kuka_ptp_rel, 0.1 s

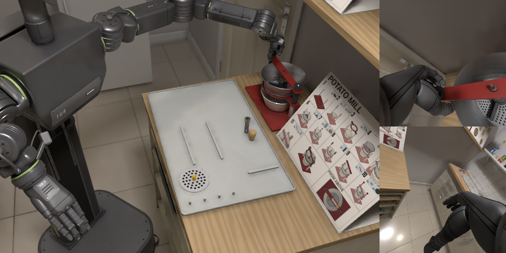R joints 153 86 -131 137 80 -79 51, 401 -297 319, 0 0 -100, 100 0 0, 81, tips 13 -10 103, 18 89 104, 3 90 105, -11 90 102, -24 88 86. L joints 69 80 -71 70 52 -75 74, 458 685 184, -1 0 -100, -19 -98 0, 44, tips 13 -12 105, 17 -67 105, 3 -71 106, -11 -69 102, -23 -68 92. Torso joints 776. Base. Camera 848 -522 1012, -38 60 -70, 84 54 0

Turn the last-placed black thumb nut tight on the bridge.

R: PTP_REL {A1 0.16, A2 0.10, A3 0.14, A4 0.23, A5 0.10, A6 -0.24, A7 0.10}
L: PTP_REL {A1 0.45, A2 0.08, A3 -0.47, A4 -2.66, A5 0.75, A6 1.72, A7 -2.19}
L: GRIP(41.8)
SET_base({forward 0.1, left 0.0, turn_left -0.04})
